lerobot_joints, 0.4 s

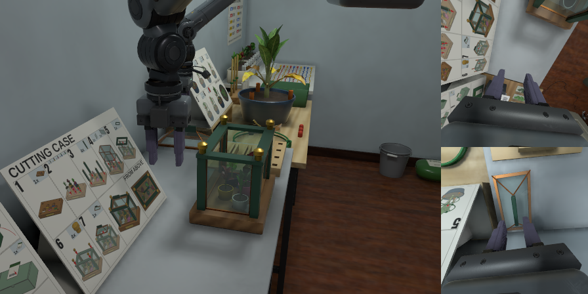R joints 75 35 -119 60 -52 7 121, 536 -358 145, -1 0 -100, 1 100 0, 36. L joints 92 59 -122 103 -61 -5 -137, 424 367 257, -1 0 -100, -100 -2 1, 42. Torso joints 659. Base. Camera 244 1056 571, 10 -92 -38, -99 -12 3
{"right_j1.pos": 74.7, "right_j2.pos": 35.2, "right_j3.pos": -118.5, "right_j4.pos": 60.1, "right_j5.pos": -51.6, "right_j6.pos": 6.7, "right_j7.pos": 121.1, "right_grip.pos": 38, "left_j1.pos": 91.9, "left_j2.pos": 59.3, "left_j3.pos": -121.8, "left_j4.pos": 103.0, "left_j5.pos": -60.6, "left_j6.pos": -5.2, "left_j7.pos": -137.1, "left_grip.pos": 44, "t1.pos": 658.7, "forward.pos": 0.0, "left.pos": 0.0, "turn_left.pos": 0.0}

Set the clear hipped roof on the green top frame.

{"right_j1.pos": 69.8, "right_j2.pos": 31.5, "right_j3.pos": -119.2, "right_j4.pos": 52.7, "right_j5.pos": -47.3, "right_j6.pos": 8.3, "right_j7.pos": 123.3, "right_grip.pos": 38, "left_j1.pos": 92.0, "left_j2.pos": 59.3, "left_j3.pos": -121.7, "left_j4.pos": 103.0, "left_j5.pos": -60.6, "left_j6.pos": -5.1, "left_j7.pos": -137.1, "left_grip.pos": 44, "t1.pos": 658.2, "forward.pos": -0.1, "left.pos": 0.1, "turn_left.pos": 0.0}
